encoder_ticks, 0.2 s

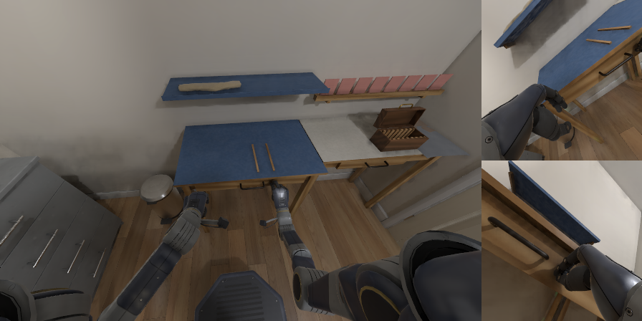R joints -6 10 20 31 -16 65 7, 555 -221 717, 93 0 -38, 38 0 93, 0, tips 15 45 124, 23 50 125, 7 52 124, -10 43 56, -22 42 51. L joints -74 -20 36 120 -21 -65 44, 404 107 840, 23 0 -97, -97 3 -23, 27, tips 15 -26 124, 24 -68 126, 7 -67 126, -10 -41 66, -21 -39 60. Torso joints 584. Base. Head -6 49. Camera 109 -8 1442, 66 -7 -75, -10 -100 0
1981,2162,2272,2401,1871,2785,2125,0,15,45,124,23,50,125,7,52,124,-10,43,56,-22,42,51,1210,1816,2461,3417,1810,1306,2547,27,15,-26,124,24,-68,126,7,-67,126,-10,-41,66,-21,-39,60,584,0,0,2048,1983,2602

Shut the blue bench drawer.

1983,2167,2272,2397,1869,2784,2124,0,17,59,118,21,43,122,6,46,121,-10,43,56,-22,42,51,1210,1817,2462,3416,1810,1306,2546,27,15,-25,124,24,-68,125,7,-67,126,-10,-40,65,-21,-39,60,584,0,0,2048,1982,2602
